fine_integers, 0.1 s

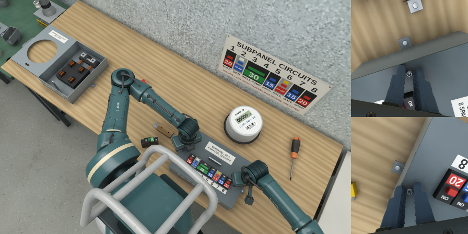R 393 -91 909, 0 -1 -100, -80 60 0, 14. L 321 169 910, -1 0 -100, 96 -29 -1, 14. Base. Camera 52 -62 1977, 28 31 -91, 76 -65 1
39300,-9084,90909,13995,-28096,73,1372,32102,16933,90958,-25209,-18705,112,1372,0,0,0

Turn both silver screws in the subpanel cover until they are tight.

39312,-9083,90913,13991,-28098,74,0,32106,16938,90957,-25211,-18703,113,0,-15,12,3
